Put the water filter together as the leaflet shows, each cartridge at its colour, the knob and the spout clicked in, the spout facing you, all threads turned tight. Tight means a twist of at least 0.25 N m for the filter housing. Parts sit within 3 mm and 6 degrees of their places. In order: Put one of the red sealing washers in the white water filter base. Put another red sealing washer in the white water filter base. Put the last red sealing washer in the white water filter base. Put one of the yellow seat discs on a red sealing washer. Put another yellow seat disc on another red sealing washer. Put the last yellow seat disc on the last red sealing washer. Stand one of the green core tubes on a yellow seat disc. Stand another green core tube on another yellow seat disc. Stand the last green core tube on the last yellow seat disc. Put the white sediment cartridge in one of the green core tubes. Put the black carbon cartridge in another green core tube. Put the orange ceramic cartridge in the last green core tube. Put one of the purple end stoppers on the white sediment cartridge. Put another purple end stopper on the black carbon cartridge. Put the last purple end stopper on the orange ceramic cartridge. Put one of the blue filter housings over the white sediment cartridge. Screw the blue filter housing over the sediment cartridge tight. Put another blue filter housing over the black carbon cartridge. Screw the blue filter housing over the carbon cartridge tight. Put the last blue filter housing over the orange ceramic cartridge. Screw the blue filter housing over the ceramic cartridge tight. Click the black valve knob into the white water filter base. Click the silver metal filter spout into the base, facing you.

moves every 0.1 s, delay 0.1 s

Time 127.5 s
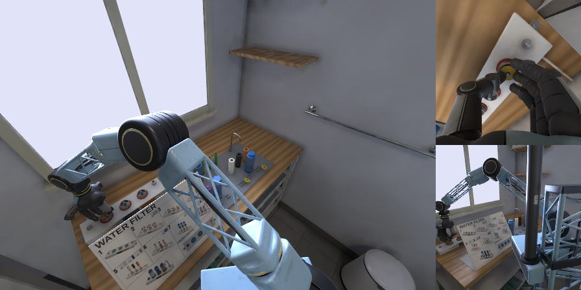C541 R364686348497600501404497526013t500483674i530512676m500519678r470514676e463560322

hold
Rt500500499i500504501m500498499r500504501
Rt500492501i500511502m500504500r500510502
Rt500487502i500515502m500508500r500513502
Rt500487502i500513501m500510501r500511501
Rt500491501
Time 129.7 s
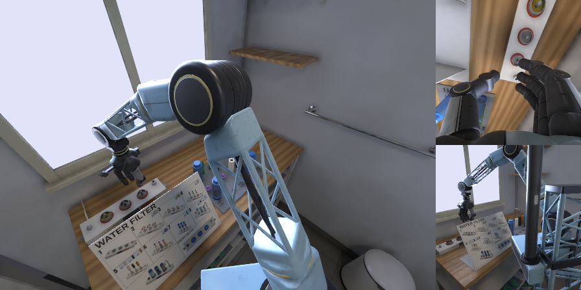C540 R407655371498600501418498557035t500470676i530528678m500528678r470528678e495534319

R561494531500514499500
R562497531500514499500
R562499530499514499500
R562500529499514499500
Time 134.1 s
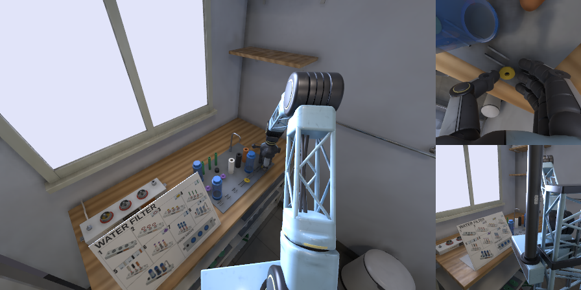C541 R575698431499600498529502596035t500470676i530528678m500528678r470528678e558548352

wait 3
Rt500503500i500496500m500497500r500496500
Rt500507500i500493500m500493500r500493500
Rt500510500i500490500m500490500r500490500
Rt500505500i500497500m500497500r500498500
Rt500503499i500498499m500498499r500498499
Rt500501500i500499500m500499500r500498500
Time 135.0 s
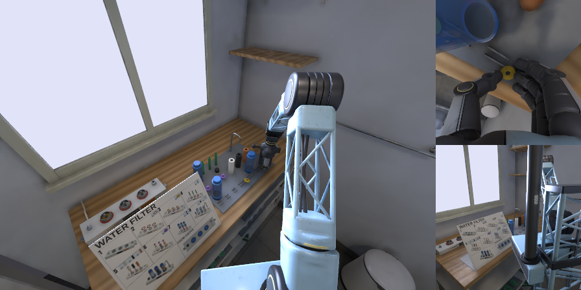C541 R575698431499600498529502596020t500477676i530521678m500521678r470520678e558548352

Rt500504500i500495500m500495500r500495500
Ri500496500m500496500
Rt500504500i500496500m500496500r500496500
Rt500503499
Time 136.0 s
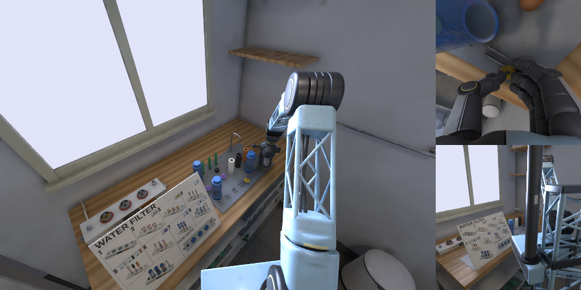C541 R575696431499600498529502596009t500483675i530515678m500516678r470514678e558547351

R500476500t500499501
R500477500
R500485500
R500493500
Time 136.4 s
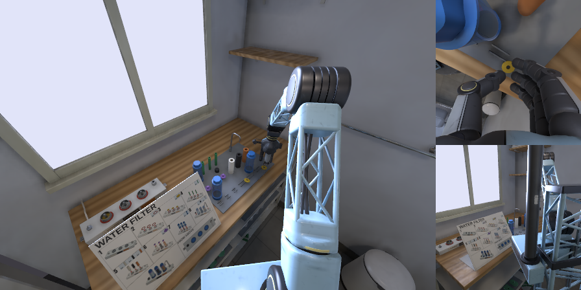C541 R575688431499600499529502596010t500482676i530515678m500516679r470515678e557543348

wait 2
R500500500
R500500500501501500500t500497500i500503500m500503500r500503500
R501500499501503499500t500494500i500507500m500506500r500506500
R501501498502504499500t500490500i500510500m500510500r500509500
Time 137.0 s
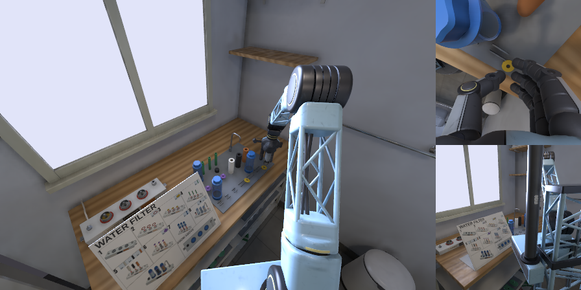C541 R575687431499600499530501595012t500481676i530517678m500517679r470517678e557542347

R501503499502504499500r500508500
R501504499502503500500
R501505499501502500500
R500503499501502500500
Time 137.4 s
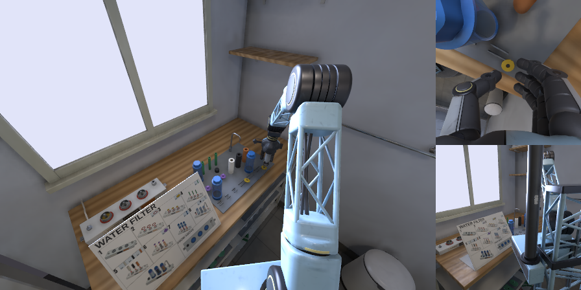C541 R575689430500600501535499594029t500473676i530525678m500525679r470525678e556542346

R500502500
hold
hold
R500505500
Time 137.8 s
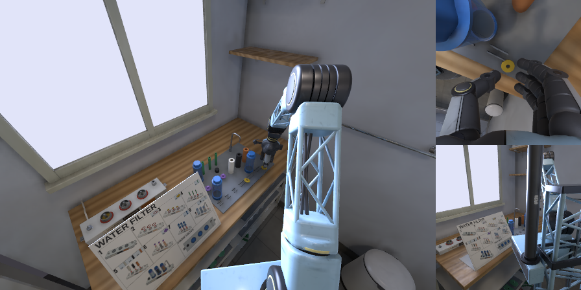C541 R575689430500600502536498593030t500472676i530526679m500526679r470526678e556542346

R500512500
R500519500
R500522500
R499517500
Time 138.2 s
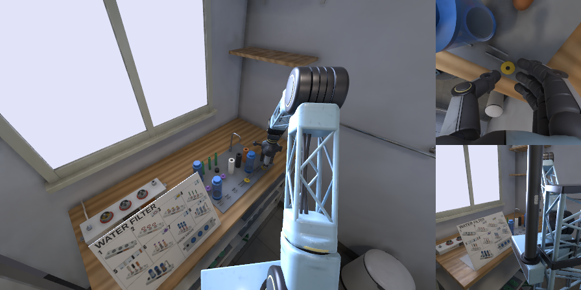C541 R576694430500600502537498593030t500472676i530526679m500526679r470526678e557544349

R500511500
R500504500
hold
hold
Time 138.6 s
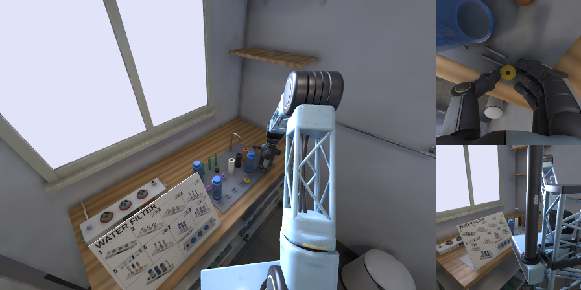C541 R575699430500600502536498593030t500472676i530526679m500526679r470526678e557547351

Rt500502500i500497500m500497500r500497500
R500500500t500505500i500494500m500494500r500494500
hold
Rt500505500i500494500m500494500r500494500
Rt500505500i500494500m500499500r500494500
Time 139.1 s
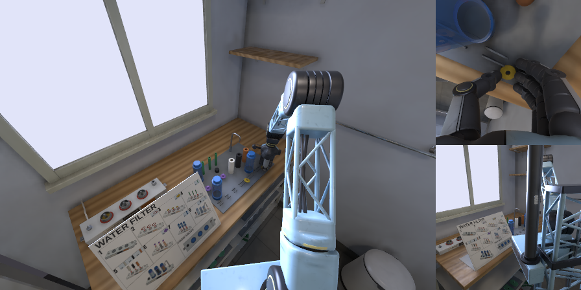C541 R575699430500600502536498593023t500476676i530521679m500522679r470521679e557547351

Rt500506500m500499499
Rt500501500i500499500m500497499r500499500
Rt500505499i500497499m500494499r500497499
Rt500508497i500495498m500492498r500495498
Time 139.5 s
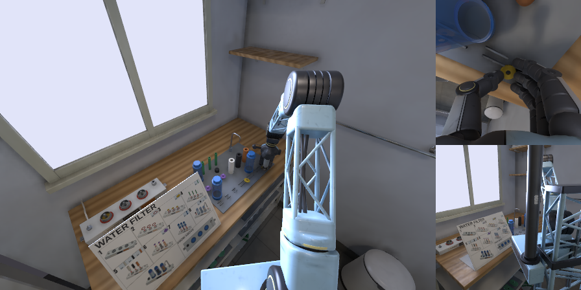C541 R575699430500600502536498593018t500479676i530516679m500521678r470516679e557547351

Rt500510496i500494498m500491498r500494498
hold
R500499500
R500495500
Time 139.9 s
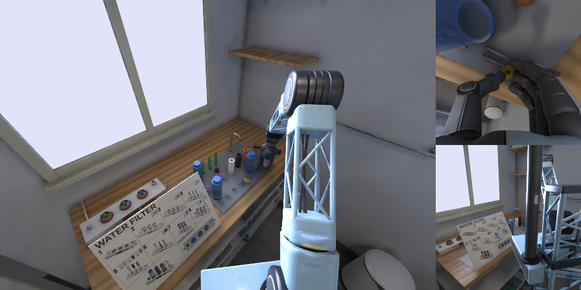C541 R575698430500600502536498593013t500482675i530511677m500519679r470511677e557546351

R500486500t500505498i500501500m500493498r500501500
R500478500t500502499i500502500m500494498r500502500
R500476500t500501500i500503501r500503501
R500481500
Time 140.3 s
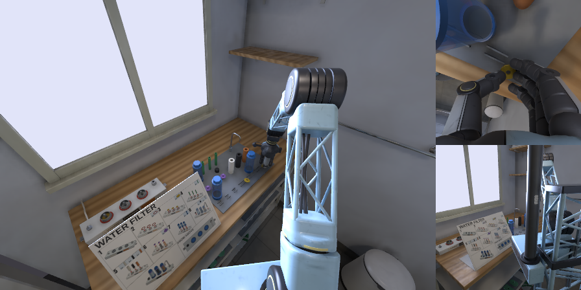C541 R575692430500600502536498593013t500483675i530512677m500519679r470512677e556543347

R500489500
hold
hold
hold
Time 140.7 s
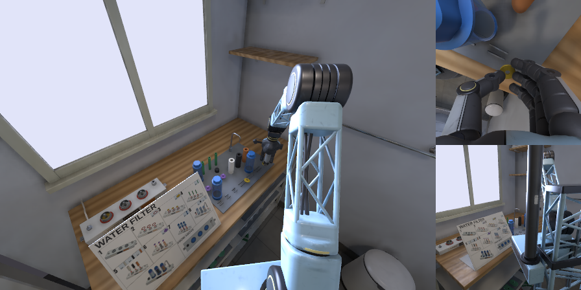C541 R575688430500600502536498593013t500482675i530513677m500518679r470513677e556542346

hold
R500494500
R500488500
R500477500
R500468500
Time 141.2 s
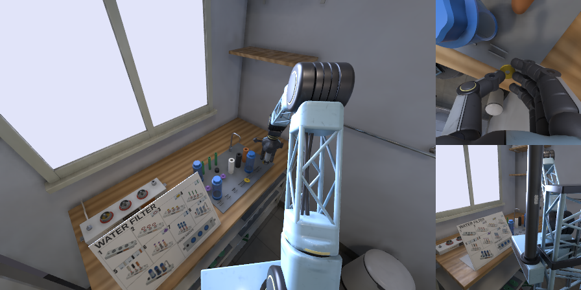C541 R575685430500600502536498593013t500481675i530513677m500518679r470513677e556541345

R500459500
R499454499
R492455497499499499500
R483458494t500504498i500499499r500499499
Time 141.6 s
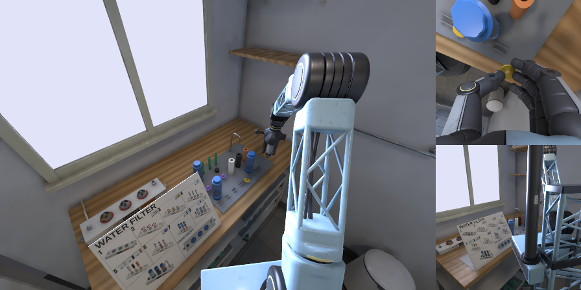C541 R574666430500600502536498593013t500481675i530513677m500518679r470513677e553532335

R469464489500498500500t500505498m500495498
R457469484500497500500i500498499m500494498r500498499
R446475480499496499500i500499500m500494498
R439480479499495499500t500505498
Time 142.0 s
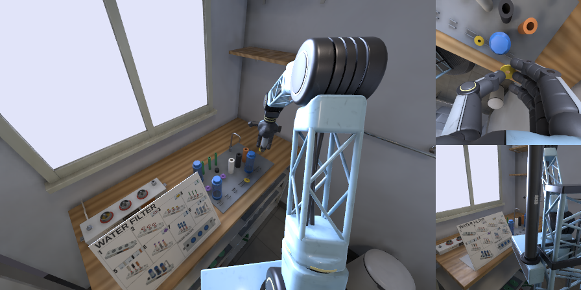C541 R558653424501600502533498595013t500482675i530512677m500519679r470512676e546525325

R436484477499495500500t500506498i500499500m500493498
R436487476499495500500t500503498i500501500m500495498r500501500
R435491476499496500500t500502499r500502501
R434495477500496499500i500502501
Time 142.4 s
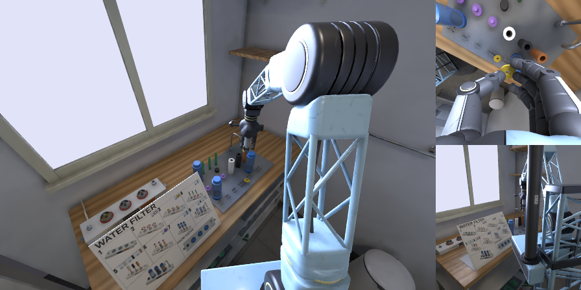C541 R532648415502600502526498596013t500482675i530512677m500519679r470512677e538520315

R434497476500495499500
R434498476499495500500
R434499476499495500500m500496499
R435500477500496500500
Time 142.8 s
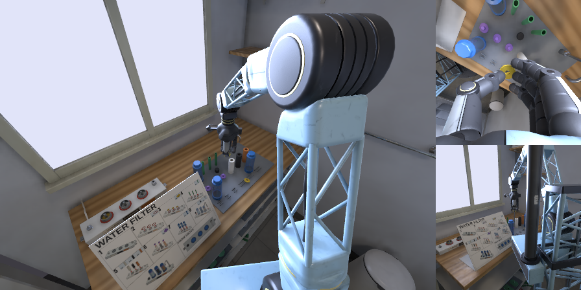C540 R509647407503600502521498598014t500481675i530513678m500518679r470513677e532519311

R434500476500495500500
R434500476500495500500
R434500476499495500500
R434500476499496500500
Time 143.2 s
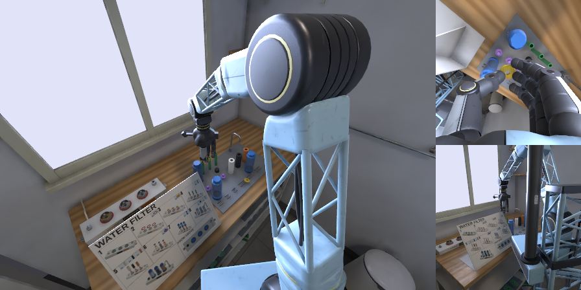C541 R478647397504600502513498599013t500482675i530513678m500518679r470513677e523519308

R434500476500496500500
R435500476500495500500
R435500476500495500500
R435502476500495500500
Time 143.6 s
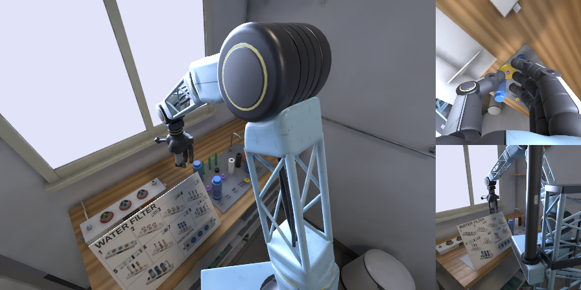C541 R451647387505600502507498600013t500482675i530513678m500518679r470513677e513522309

R435504476500496500500
R435507476500496500500
R436513477500496500500
R438519478500495500500e465521511
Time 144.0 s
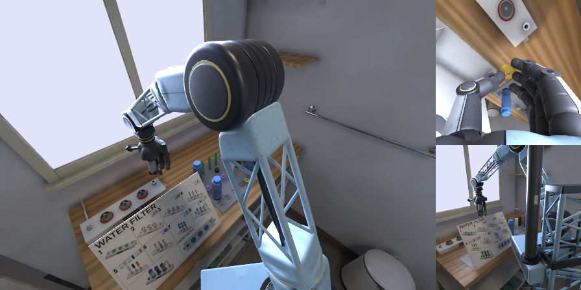C541 R428649379505600502501498600013t500482675i530513678m500518679r470513677e503526311

R441526478500495500500e463524512
R443531479500496500500t500504499i500499500m500495499r500499500e461526510
R446537480501496500500t500505498i500499499m500495498e459529508
R449541481501497500500t500506498i500498499m500494498r500498499
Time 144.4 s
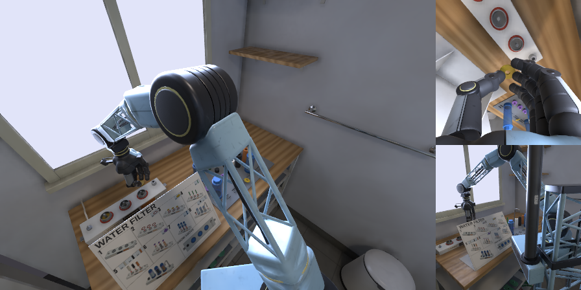C541 R401662370507600503494498600013t500482675i530513677m500519679r470513677e483538316

R457541484501497501500i500498499
R465537487500497501500t500507497m500493497r500498499
R477528492
R486519496
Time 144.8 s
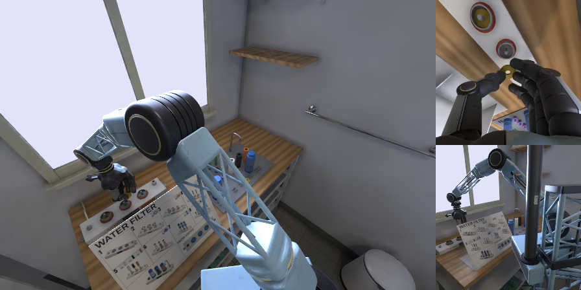C541 R387676365507600503491498600013t500482675i530511677m500519679r470511676e472548318

R495509498t500506498
R499503499t500502499i500501500m500494498r500502501
Rt500501500i500502501
hold
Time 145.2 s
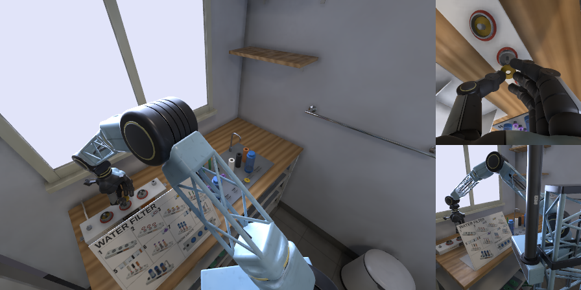C541 R384679364507600503491498600014t500483675i530512677m500519679r470512677e468551318

R500500500
R494503498502500500500r500501500
R489506496503500500500
R489507495503500500500
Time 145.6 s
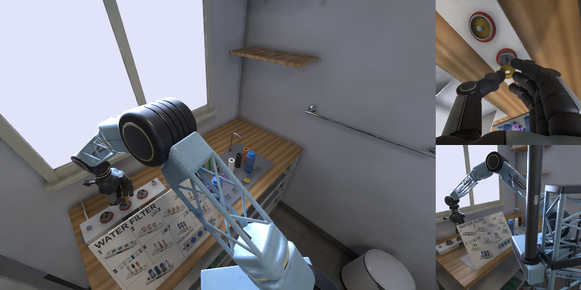C541 R382680364507600504491496600013t500482675i530513677m500518679r470513677e468552318

R495506499
R499506500
R500507500
R500507499
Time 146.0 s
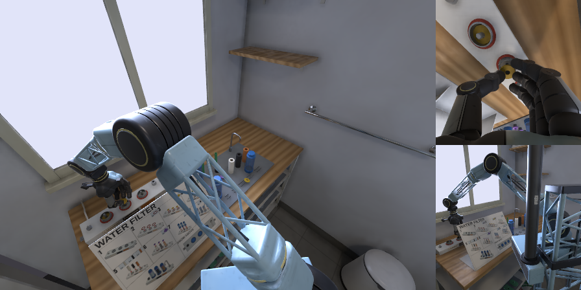C541 R380683363507600506491494599013t500482675i530513677m500518679r470513677e465554317

R501506500
R501505500
R500506500
hold
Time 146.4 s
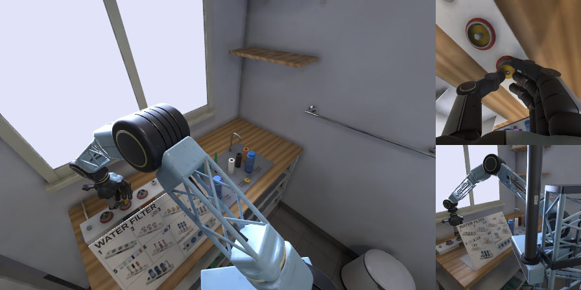C541 R380686363507600506491494599013t500482675i530513677m500518679r470513677e464555317

hold
hold
Rm500496499
Rt500499499i500503500m500499499r500503500
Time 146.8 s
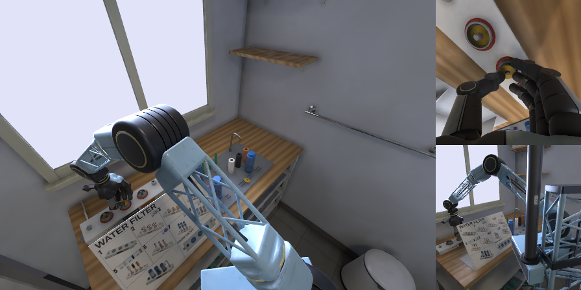C541 R380686363507600506491494599013t500482675i530513677m500518679r470513677e464555317

Rt500494500i500509500m500504499r500509500
Rt500491501i500512501m500507500r500512501
Rt500491501i500511501m500507500r500510501
Rr500506501
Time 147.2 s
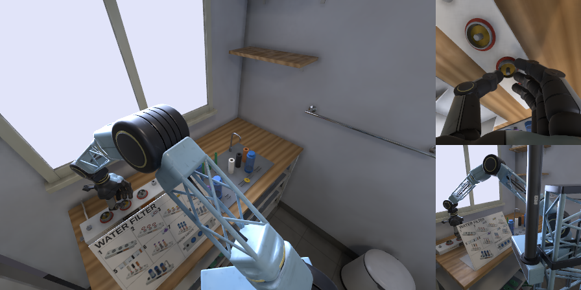C541 R380686363507600506491494599023t500476675i530522678m500523678r470522678e464555317

Ri500503500
hold
R501499500
R503495500500501500500
R506488501500502500500
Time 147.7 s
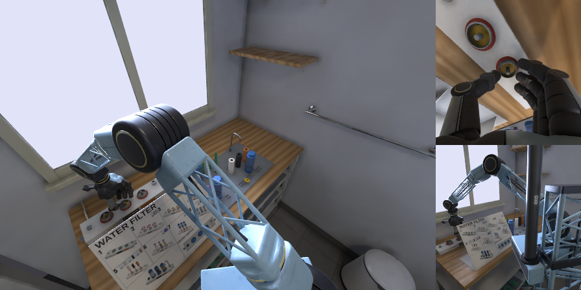C541 R381686363507600506491494599030t500472676i530526678m500526678r470525678e464555317

R515478504500506500500
R525469507500511500500
R536461510499516500500
R545457512499519500500
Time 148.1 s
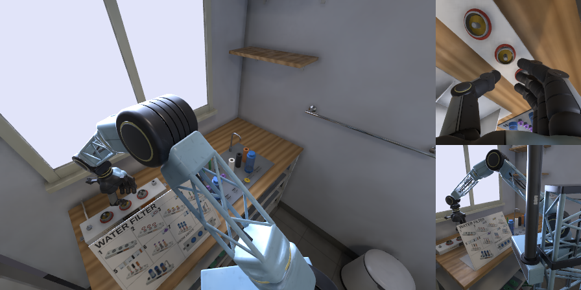C541 R388676365507600506502494600031t500472676i530526678m500526678r470525678e469549316

R552459515499523501500
R556462515499525501500
R559468517499526500500
R561474517499527500500
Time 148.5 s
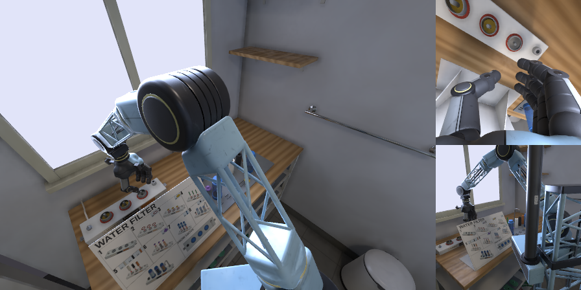C541 R409660370506600503534496594031t500472676i530526678m500526678r470525678e484535311

R564481518499528500500
R566487518499529500500
R567492518500529500500
R567496518500529501500
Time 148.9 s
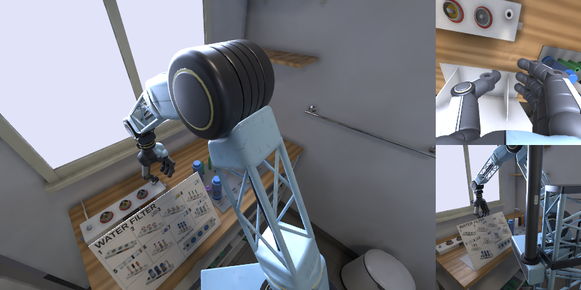C541 R435653377505600499568497573031t500472676i530526678m500526678r470525678e498526306

R567498518500529501500
R568500519500529500500
R567500519500529500500
R567500518500530501500
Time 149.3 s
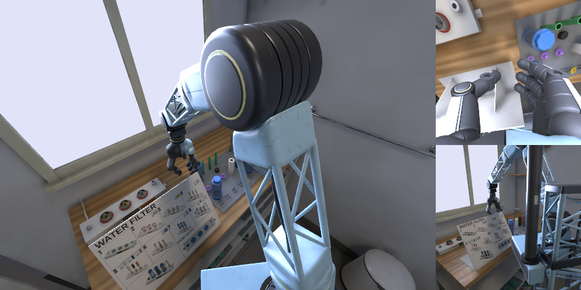C541 R466653384502600497594499535031t500472676i530526678m500526678r470525678e512520303

R568500518501530501500
R567502518501529500500
R566506517501529500500
R565510518501529500500
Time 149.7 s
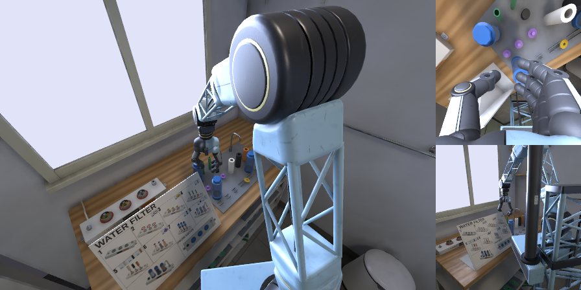C541 R490653390500600498600500499031t500472676i530526678m500526678r470525678e518518302

R565517517501528500500
R562523517501527500500
R559531515501525500500
R556536515501524499500
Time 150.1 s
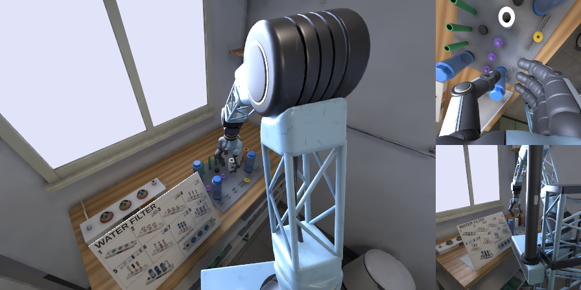C541 R518663397498600499590501456031t500472676i530526678m500526678r470525678e523520310

R552541514501523499500
R548544513501521499500
R541542510501518500500
R532537508501514500500e507516531
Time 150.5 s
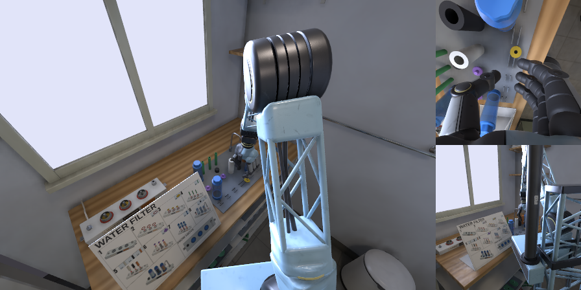C541 R538680402498600500573501432031t500472676i530526678m500526678r470525678e524527324

R520527505501509500500e506512522
R511518503501505499500e503508513
R504508501e500504505
hold
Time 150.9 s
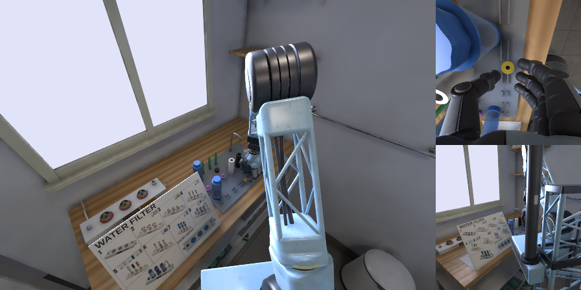C541 R544688404499600501566502425031t500472676i530526678m500526678r470525678e526531331

R500499500
hold
R500501500
R499505501
R499511501
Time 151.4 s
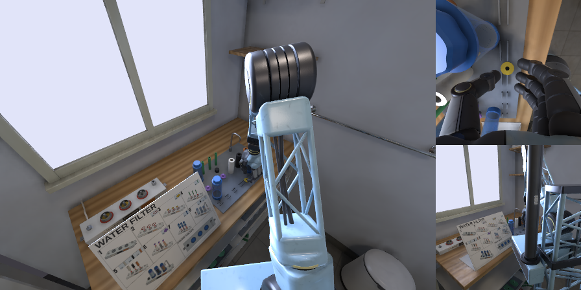C541 R544689404499600501566502425031t500472676i530526678m500526678r470525678e526531332

R499517501
R499521500
R499517500
R500510500
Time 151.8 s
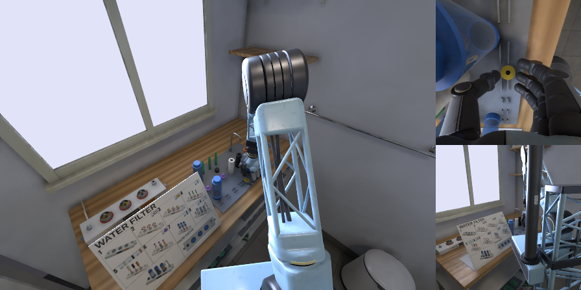C541 R543696404499600501566502425031t500472676i530526678m500526678r470525678e525534335

R501504500
hold
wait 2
Rt500503500i500496500m500496500r500496500
Rt500507500i500493500m500495500r500495500
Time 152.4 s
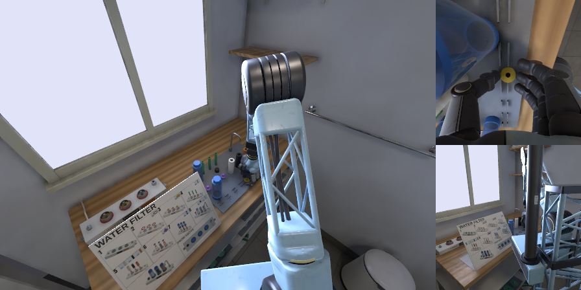C541 R544697404499600501566502425031t500472676i530526678m500526678r470525678e526535337

Rt500510500m500495500r500495500
Rt500505500i500495500m500495500r500495500
Rt500505500i500495500m500495500r500495500
Rt500501500i500499500m500499500r500499500
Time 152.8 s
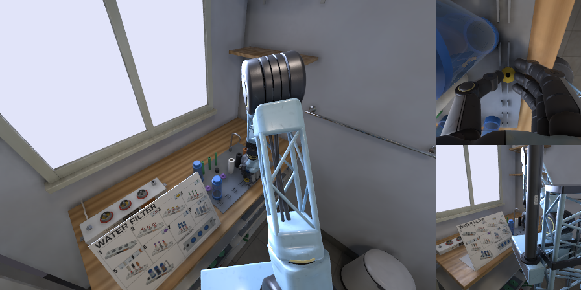C541 R544697404499600501566502425018t500479676i530520678m500521678r470520678e526535337

Rt500504499i500498499m500498499r500498499
Rt500506498i500497499m500497499r500498499
R500499500t500505498i500498499
R500497500t500503499
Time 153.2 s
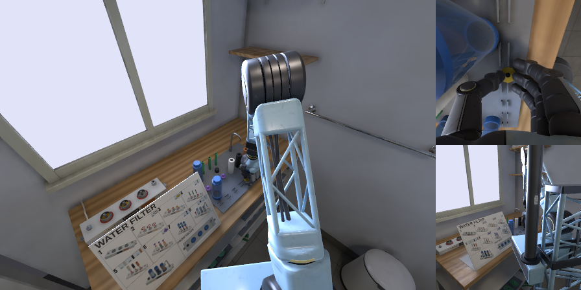C541 R544697404499600501566502425013t500482675i530517678m500518678r470517678e526535337

R500490500
R500481500
R500476500t500502499
R500477500
